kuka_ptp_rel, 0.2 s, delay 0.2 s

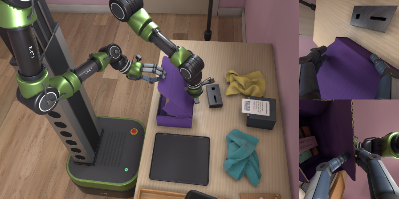R joints -62 -21 101 -37 -66 74, 395 -17 225, 98 -1 -21, 21 0 98, 0, tips 0 -6 143, 12 8 146, -12 8 146. L joints -32 27 43 -2 -61 139, 523 25 108, -6 58 -81, 30 -76 -57, 107, tips 0 63 145, 12 -62 147, -12 -62 146. Torso joints 838. Base. Camera 546 -830 1175, -16 58 -80, 99 15 -9

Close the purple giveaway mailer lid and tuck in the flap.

R: PTP_REL {A1 -3.03, A2 2.04, A3 -8.69, A4 -11.24, A5 0.59, A6 11.99}
R: SET_index({index_x 0.0, index_y -0.2, index_z -1.0})
L: PTP_REL {A1 0.08, A2 -0.36, A3 0.54, A4 0.14, A5 0.15, A6 0.21}
L: GRIP(107.9)
